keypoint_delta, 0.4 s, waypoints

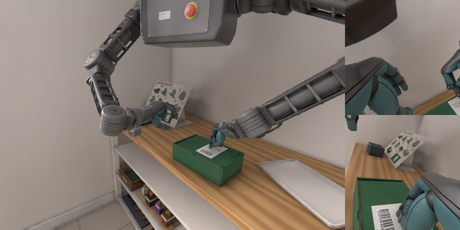R 164 307 607, -28 94 22, -7 -25 97, 0, tips 21 44 80, 17 48 124, 7 44 74, -10 41 66. L 1 212 613, 59 64 49, -46 77 -44, 31, tips 15 -24 124, 24 -70 125, 6 -70 125, -10 -40 66. Base. Camera 1185, 1 29 96, 100 -3 0

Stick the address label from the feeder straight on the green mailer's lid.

R480508482499501499499501499t500500500i500500500m500500500r500500500 L499500500498503498502497502t500500500i500500500r500500499 B500500500
